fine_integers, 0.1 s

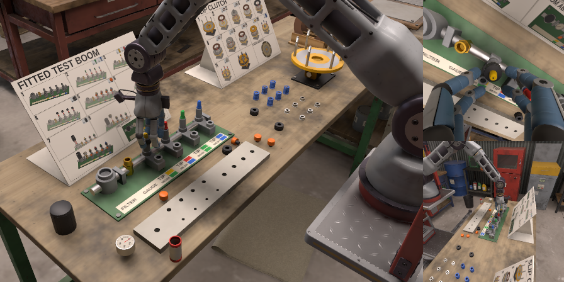R 836 127 897, -1 0 -100, 54 -84 -1, 39, tips 18 -28 147, 18 27 147, -18 22 146, -18 -22 146. Base. Camera 162 734 1576, 48 -63 -61, -78 -63 3
83569,12696,89669,-30118,-8845,149,3862,1793,-2779,14681,1842,2684,14673,-1842,2209,14584,-1842,-2234,14582,0,0,0

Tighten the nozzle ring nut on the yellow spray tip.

84148,12060,89669,-26965,-16117,154,3624,1794,-2608,14712,1842,2650,14670,-1842,2453,14649,-1842,-2478,14646,0,-5,1
